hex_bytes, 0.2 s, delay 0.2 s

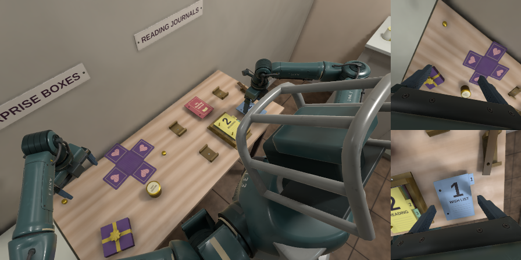R 257 759 671, 1 100 1, 69 -1 73, 98. L -366 637 261, -1 100 1, 39 0 92, 110. Base. Camera 822, -1 82 57, 100 1 0

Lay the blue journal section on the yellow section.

80C7FE87A8008008002B1800800800800800800000800800800
